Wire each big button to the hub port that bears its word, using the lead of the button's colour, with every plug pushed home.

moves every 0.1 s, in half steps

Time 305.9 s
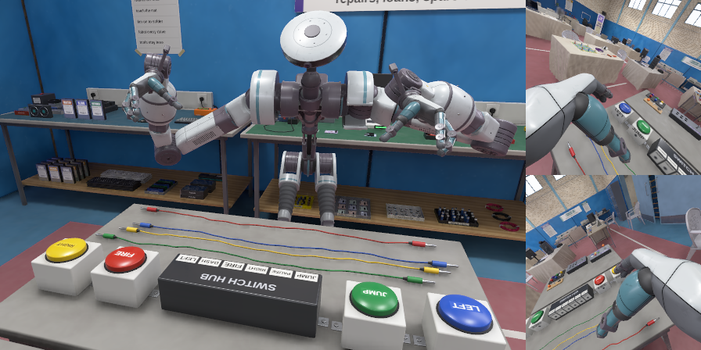C521 R416554531556556439425504434119t521486652i530630654m506630655e390622641 L594565472446557438426503567119t521513652i530370654m506370654e700586557

hold
Li499500500m500502500
Li497500500m500524498
Li494500500m500554482
Li493500499m502567454
Lm503548448
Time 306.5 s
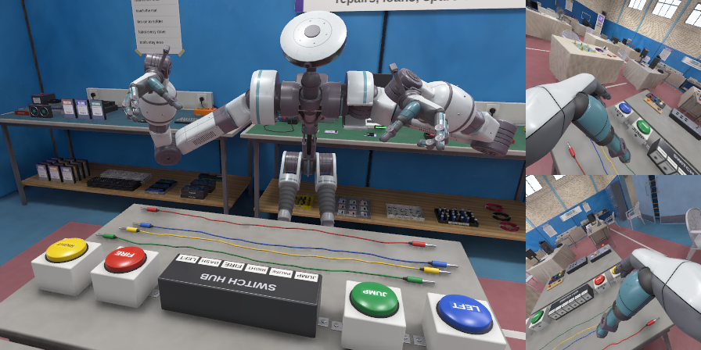C521 R416554531556556439425504434119t521486652i530630654m506630655e390622641 L594565472446557438426503567095t521514652i524372654m506425635e700586557

Lm502521463
hold
Lm500502492
Lm500500494
Ri499500500m500498500
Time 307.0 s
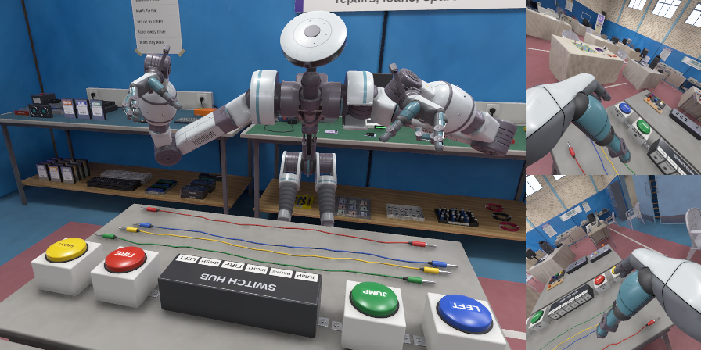C521 R416554531556556439425504434119t521486652i530630654m506630655e390622641 L594565472446557438426503567083t521514652i522375654m508446594e700586557

Ri497500500m500476498
Ri494500500m501446482
Ri493500499m502433454
Rm502451448
Rm502479463
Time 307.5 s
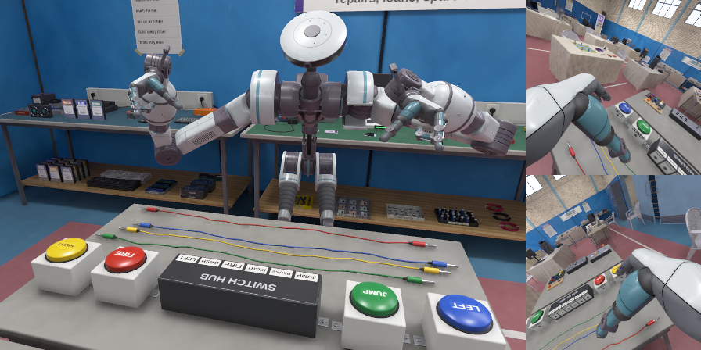C521 R416554531556556439425504434085t521486652i522626654m508557606e390622641 L594565472446557438426503567084t521514652i522375654m508445593e700586557

hold
Rm501498492
Rm500500494
B499499494
B497496480
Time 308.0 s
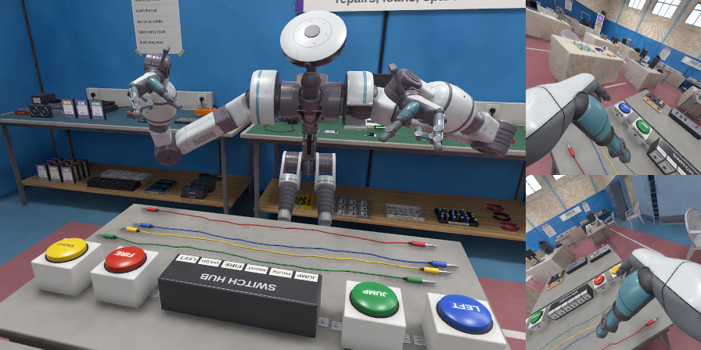C521 R415554533555556439424504435084t521486652i522625654m508555593e390622642 L592565471445557439427503568084t521514652i522375654m508445593e700586557

B495493464
B495492459
B496494468
hold
hold
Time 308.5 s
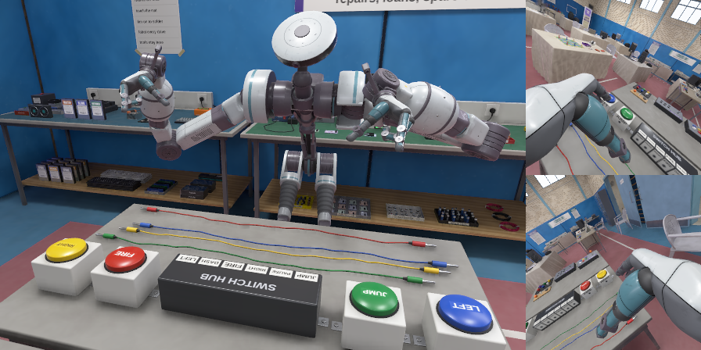C521 R400555550549556433418504443084t521486652i522625654m508555593e388622661 L571565471440557444434503575084t521514652i522375654m508445593e686586544

hold
hold
hold
hold
hold
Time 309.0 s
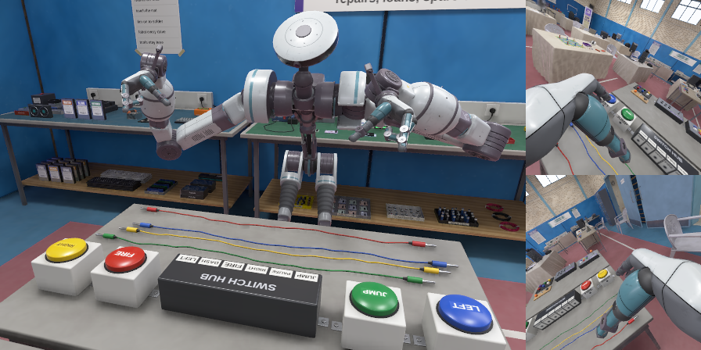C521 R401554549549556434418504443084t521486652i522625654m508555593e388622660 L572565471440557444433503575084t521514652i522375654m508445593e687586545

hold
R499494492506500492500t500502501i499497501 L502504497501502496500t500498501i499503501
R495490479513498482500t500506501i499493500 L502506494501504491500t500494501i499507500
R491482464523496467500t500509501i500491500 L501508491504504488500t500491501i500509500
R490480449528496456500t500511501i500490500 L502510490504504488500t500489501i500510500
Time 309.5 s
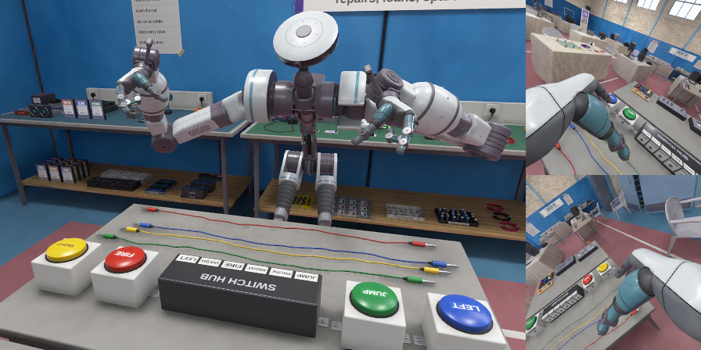C521 R401552544559555441422523442073t521492653i521616655m508555593e383613660 L573566470442562446435506576073t521508653i521384655m508445593e687585545

R488482438531496446500t500511501i500491500 L502512487504506483500t500489501i500509500
R488490433527498441500i500490500 L504516483505506479500i500510500
R489502436522500437500t500504499i500490500 L504518481506508475500t500496499i500510500
R489512436518502437500t500506499i500490500 L503522478507510473500t500494499i500510500
R489522439513504436500t500509500i500489500 L503522478507510473500t500491500i500511500
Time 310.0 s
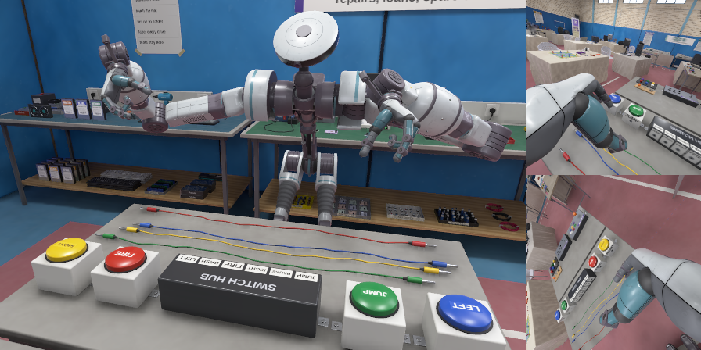C521 R399550528583528451448570451052t522506654i521601655m508555593e375589659 L574571465452575453443514581052t522494654i521399655m508445593e685585542

R491528443510506434500t499510500i500489500 L503522478508510471500t499490500i500511500
R493536444508508433500t500510500i501489500 L503522478506510470500t500490500i501511500
R493540444507510434500t500510500i501489500 L503524478506510470500t500490500i501511500
R493542444507512434500t500509500i501489500 L504524476506510470500t500491500i501511500e487490484
R496540446507512434500t500510500i501494500 L504524476508510471500t500490500i501506500
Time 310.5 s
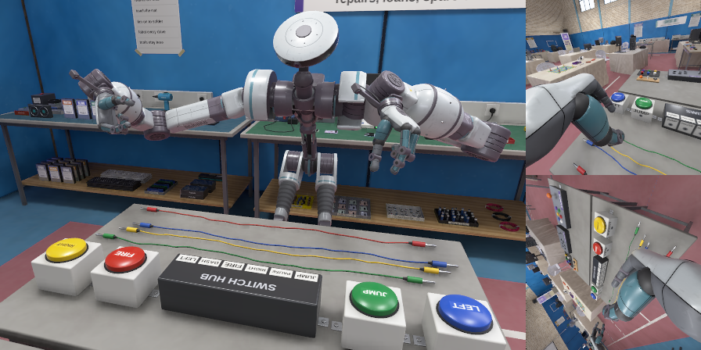C521 R397557514582483445492591459029t521520654i523584655m508555593e377597653 L576578460470587462455522587029t521480654i523416655m508445593e682584538

R497540449509512435500t500511500i501494500 L503522478508510471500t500490500i501506500
R496542451509514435500t500511500 L502524480508510471500t500489500i500504500
R496542453509516435500t500511500i500497500 L503524478506508470500t500489500
R498544454509516435500t500503499i500495499 L503524478505510472500t500497499i500505499
R500542458510518436500t501509497i501490497m500500497 L503524478505510472500t501491497i502510497m500500497
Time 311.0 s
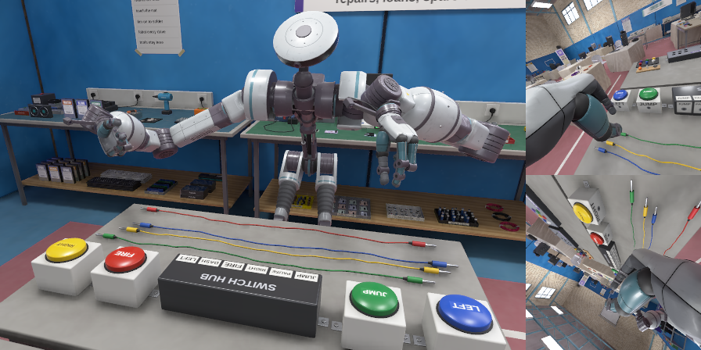C521 R395565502558450435534587464013t521534654i523579655m508555593e384617648 L577584455488594468468526591013t521467654i523421655m508445593e677583533

R500542458509518438500t500502500i500501500m500499500 L505526479506510470500t500498500i500499500m500501500
R500540461509520438500t500502500i500501500 L503526478506510470500t500498500i500499500
R499540463510520436500t500504499i500497499m500500498 L501526478508510471500t500495499i500503499m500500498e479492481
R501540464512520438500t499499501i499503501m500501501 L502526477508510471500t499500501i499497501m500500501e481490482
R501540464512522438500t499500500i500502500m500500501 L505524479506510470500t500499500i500498500m500500501
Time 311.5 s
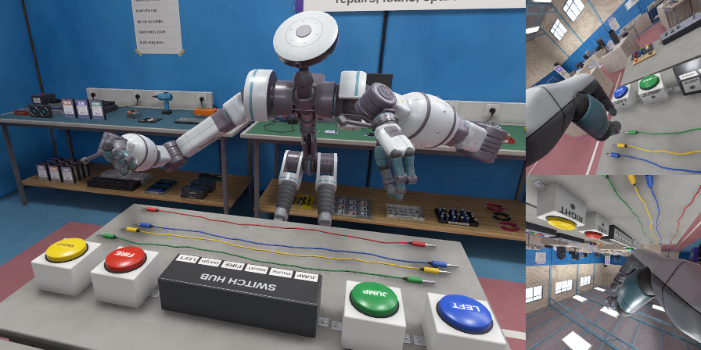C521 R393575492514436424570561462005t522539652i524574654m508554591e393632647 L579590450510596475483527595005t522461652i524426654m508446591e672581528

R503540465512522438500t499498501i499505501m500500502 L503526478506510470500t499502501i499495501m500500502
R500540466512522438500 L502528480506510470500t500501500
R500540466514522439500 L503528478506510470500
R500540466515522440500 L502528480507510473500
R499536467515522440500 L502526480507510473500
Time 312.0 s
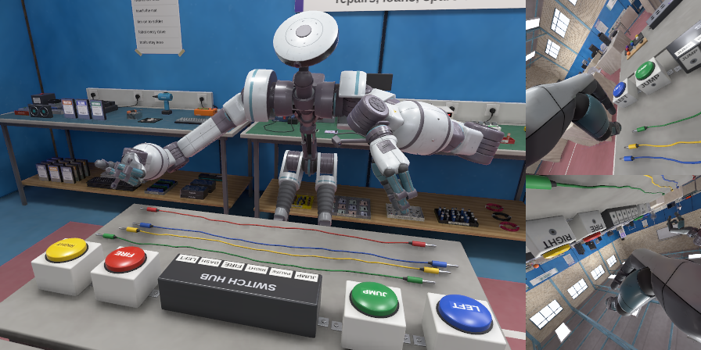C521 R391587482463453420584519450010t521537653i523579654m508554593e394634649 L581598444534592479499523597009t521463653i523422654m508446593e667581524

R499536467517522441500 L502528480506510470500
R499536467521524442500 L503528478506510470500e482492485
R496534468525526444500e436380470 L502530480506510470500
R494534477527528448500e453402462 L505528479507510473500
R497538483530528450500e469426457 L504528481507510473500
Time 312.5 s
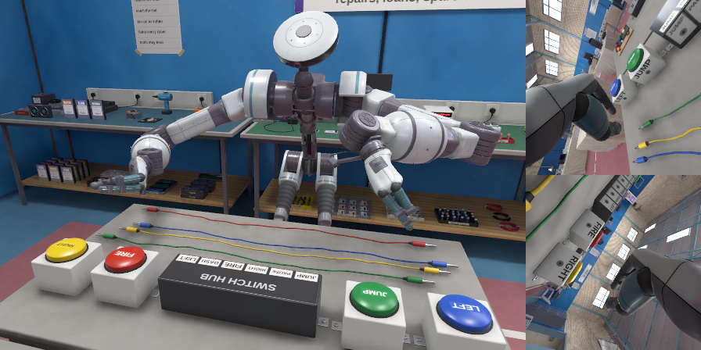C521 R389597474431494428573489432010t521537653i523579654m508554593e381612643 L583605439555581480513515598009t521463653i523422654m508446593e662580520

R497534493532532454500e479442453 L502528480507510473500
R498536499534534455500 L501526481505510472500
R504538505534538458500 L504528481507510473500
R506538509533542460500 L503526482506510475500
R510540510531548463500 L503522485505508479500
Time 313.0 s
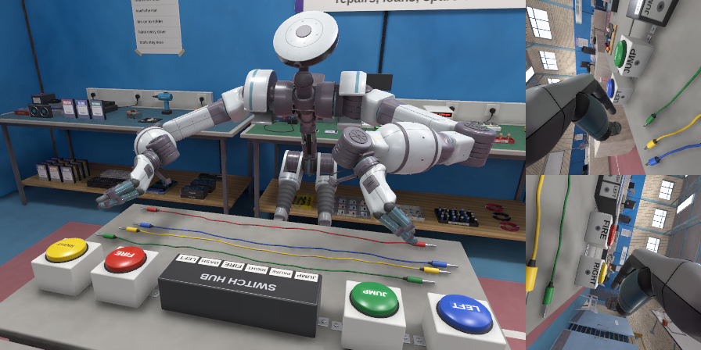C521 R388608476419534453546488412010t521537653i523579654m508554593e380606629 L584610434569569479523507597009t521463653i523422654m508446593e658580517

R513540509529550466500 L502518490503506482500
R514538508524548473500 L502516490503504485500
R513532506517542480500 L501514491504504488500
R509522504511528488500 L502508494503504492500
R503510502506516495500 L500506497501502496500
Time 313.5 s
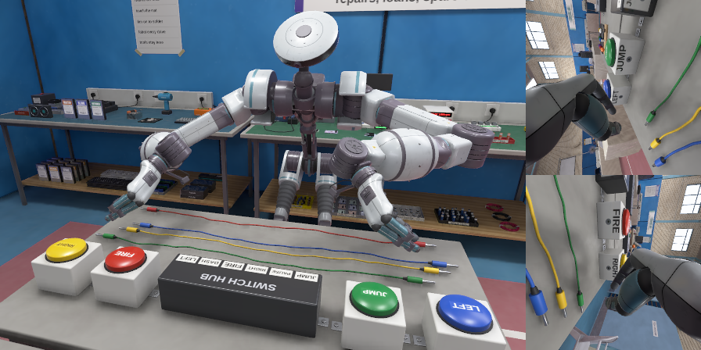C521 R391619480419558492509499400010t521537653i523579654m508554593e388615610 L585614432577560478527500596009t521463653i523422654m508446593e655580516

R499500502 L500502500500500497500
hold
R498502499500502500500
L501500498
hold
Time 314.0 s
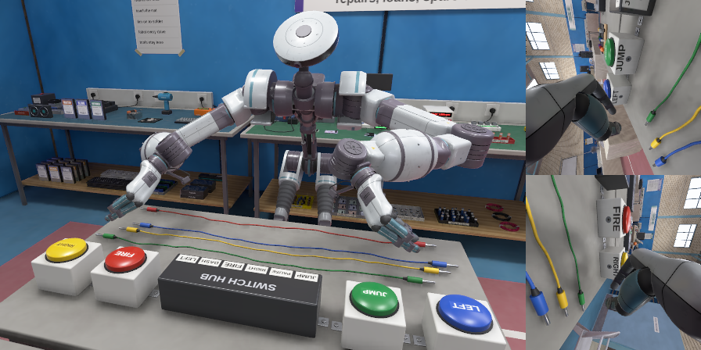C521 R391619480419559495507500400010t521537653i523579654m508554593e389616608 L585614432577559478527500596009t521463653i523422654m508446593e655581515

hold
hold
R499506502498504499500 L502512501
R497516500497512500500 L502528501498500499500
R494530501497520500500e514516483 L506548502497500500500e505514506
R490540500494528501500e521522478 L506562502494500501500e507520507
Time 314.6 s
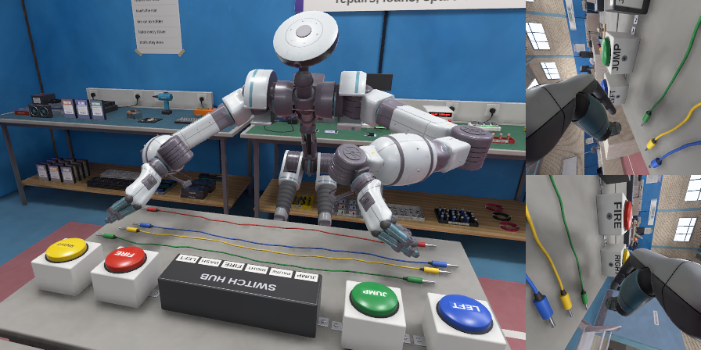C521 R391622481419559500500499400010t521537653i523579654m508554593e391618607 L585619432577559478527501596009t521463653i523422654m508446593e655583516

R486544502493534500500 L509570501493498503500e508526510
R489548502493534500500 L508572503493498503500e503534510
R490544500494530501500 L506560502494498501500e503526507
R492542501496526502500 L503550502
R494534501 L500532500
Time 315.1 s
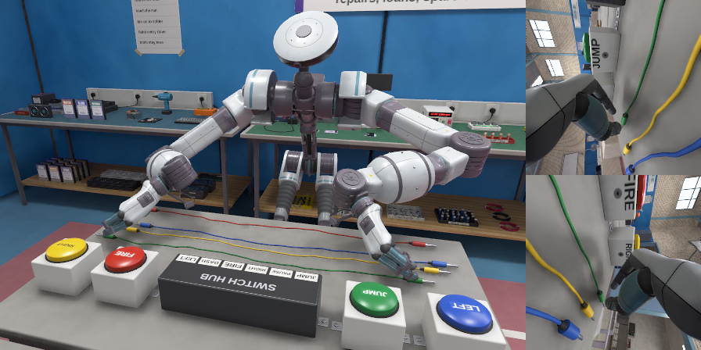C521 R388632482421559516475494403010t521537653i523579654m508554593e397625601 L587633432577559476526506597009t521463653i523422654m508446593e656589518

R497528500499506502500 L500526500
R499524502500502500500 L502520501
R502522501 L502518501
R503514500 L500512500
R501506498
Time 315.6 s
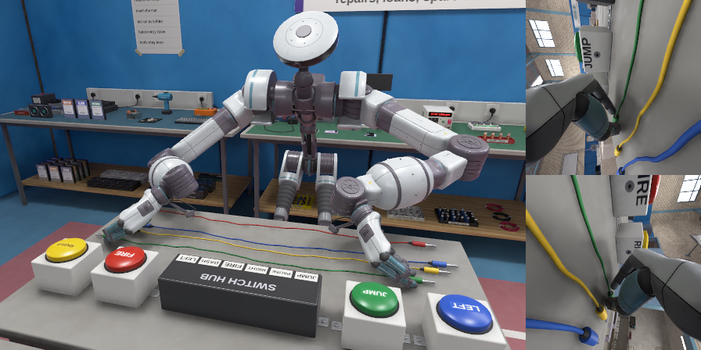C521 R388639482422559520470493405009t520537653i523579654m508554593e399627601 L587639432577559476526506596009t520463653i523422654m508446593e656591518

Rt502500500
Lt503500501
hold
Rt502504500i500498500 L500502500t502497500i500502500
R498500499t502505500i501497500 L500500500t502494500i500503500
hold
Rt501505500i500496500 Lt502495500i501504500
